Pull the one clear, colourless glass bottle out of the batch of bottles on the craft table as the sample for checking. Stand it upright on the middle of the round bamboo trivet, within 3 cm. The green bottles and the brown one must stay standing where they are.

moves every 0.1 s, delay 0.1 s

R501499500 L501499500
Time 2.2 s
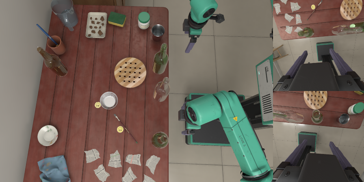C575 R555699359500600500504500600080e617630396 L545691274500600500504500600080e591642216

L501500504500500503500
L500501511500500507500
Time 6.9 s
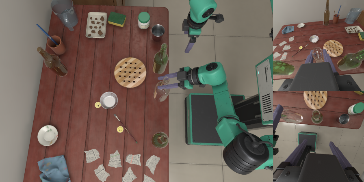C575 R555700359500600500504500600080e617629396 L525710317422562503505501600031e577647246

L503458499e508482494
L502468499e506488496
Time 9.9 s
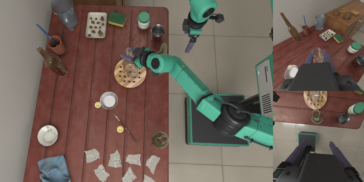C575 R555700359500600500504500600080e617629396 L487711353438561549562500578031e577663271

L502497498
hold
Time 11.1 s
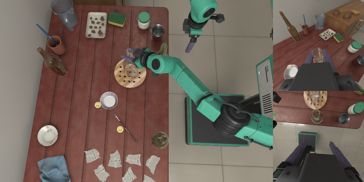C575 R555700359500600500504500600080e617629396 L487712353438562549562500578031e577664271

hold
hold
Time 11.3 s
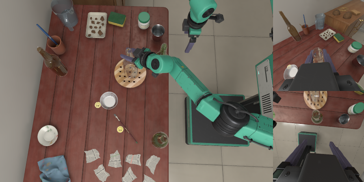C575 R555700359500600500504500600080e617629396 L487712353438562549562500578031e577664271

L502499499500500500532
hold
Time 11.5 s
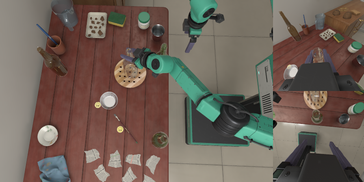C575 R555700359500600500504500600080e617629396 L487712353438561549562500578031e577664271

hold
hold
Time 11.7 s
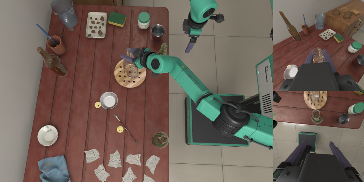C575 R555699359500600500504500600080e617629396 L487712354438562549562500578045e577664272

L502499498
hold
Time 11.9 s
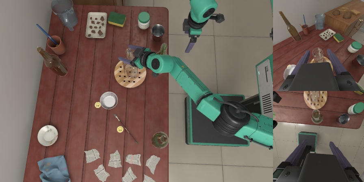C575 R555699359500600500504500600080e617629396 L487712354438562549562500578063e577664272

L503495497500500500518
L508486493
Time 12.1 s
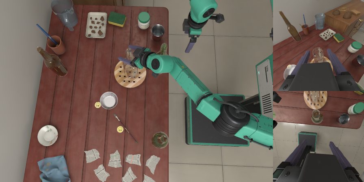C575 R555700359500600500504500600080e617629396 L487712353438562549562500578077e577664272

L514474489
L519464484
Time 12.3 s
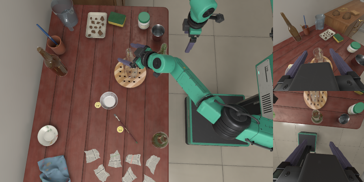C575 R555700359500600500504500600080e617629396 L489709352438562549562500578080e576662269

L522457482e500468469
L523455482e504468471
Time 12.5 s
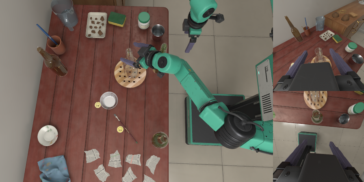C575 R555700359500600500504500600080e617629396 L493700349438561549562500579080e576656262

L521459484e506473476
L517468487e507479482
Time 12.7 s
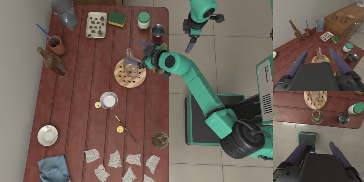C575 R556699359500600500504500600080e617629396 L498691345438561549562500579080e576648255

L512478491
L506490495
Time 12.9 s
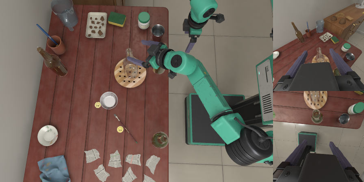C575 R556700359500600500504500600080e617630396 L501685343438561549562500578080e578644251

L502497498500500500500
L501499499
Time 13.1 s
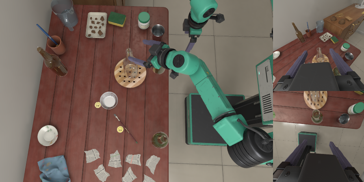C575 R555699359500600500504500600080e617630396 L501683342438561549562500578080e579642250

hold
hold
hold
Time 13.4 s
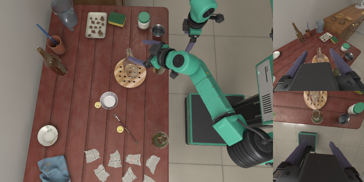C575 R555699359500600500504500600080e617630396 L501683342438561549562500579080e579642250

hold
L500499499
hold
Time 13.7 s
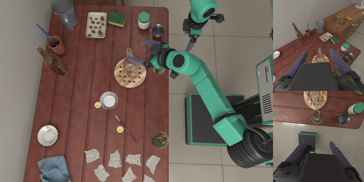C575 R555699359500600500504500600080e617630396 L501683342438561549562500579080e579642250

hold
L501499499
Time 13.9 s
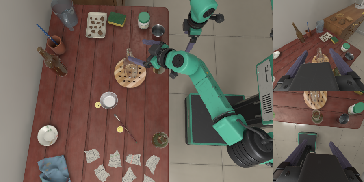C575 R555700359500600500504500600080e617630396 L501683342438561549562500578080e578642250

hold
hold
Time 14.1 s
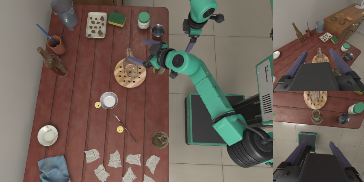C575 R555700359500600500504500600080e617630396 L501683342438561549562500579080e578642250

hold
hold
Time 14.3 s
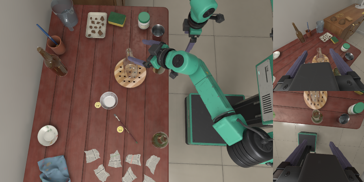C575 R555699359500600500504500600080e617630396 L501683342438561549562500578080e578642250

hold
hold
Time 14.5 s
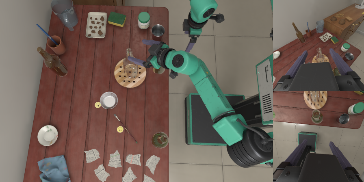C575 R555699359500600500504500600080e617630396 L501683342438561549562500578080e578642250

done
